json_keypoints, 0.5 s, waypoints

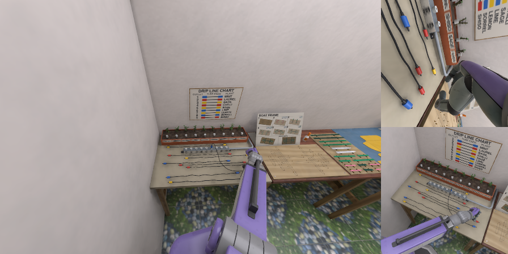R 505 -450 86, -3 -62 -78, 100 -5 0, 10, tips 17 27 105, 18 68 105, 6 36 87, -9 31 78, -18 32 70. Base. Camera 38 150 893, 74 -17 -64, -23 -97 0
{"arm": {"points": [508.6, -375.5, 179.9, 490.3, -449.0, 85.7, 519.9, -450.4, 85.7], "thumb": [17.2, 27.4, 104.5], "index": [17.7, 68.1, 105.0], "middle": [6.3, 36.0, 87.1], "ring": [-9.1, 31.1, 78.1], "little": [-18.4, 31.8, 69.8]}, "base": [0.0, 0.0, 0.000]}

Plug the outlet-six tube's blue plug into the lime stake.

{"arm": {"points": [453.2, -373.8, 131.3, 435.8, -442.1, 33.1, 465.4, -443.1, 33.0], "index": [17.6, 68.2, 105.1], "middle": [6.2, 36.1, 86.3], "ring": [-9.1, 30.8, 77.2], "little": [-18.0, 32.3, 70.8]}, "base": [0.0, 0.2, 0.000]}
